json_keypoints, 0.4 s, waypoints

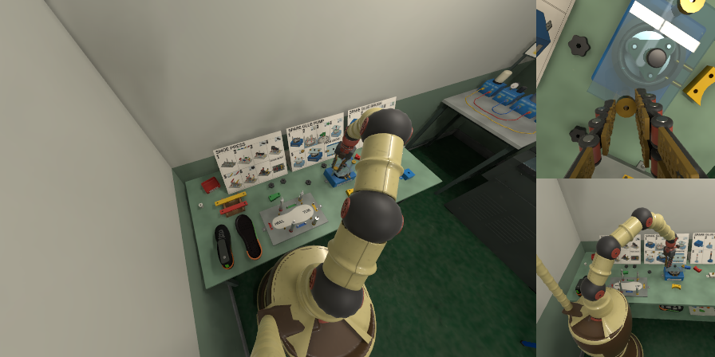R 619 -348 150, 1 -2 -100, -71 -70 1, 24. Base. Camera 50 173 1014, 54 -10 -84, -18 -98 0
{"arm": {"points": [618.2, -346.3, 269.6, 634.6, -333.0, 149.5, 603.5, -363.8, 149.8]}, "base": [0.0, 0.0, 0.000]}

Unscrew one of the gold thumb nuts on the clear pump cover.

{"arm": {"points": [618.7, -346.3, 269.7, 640.2, -327.5, 149.5, 598.5, -368.9, 149.9]}, "base": [0.2, 0.0, 0.000]}
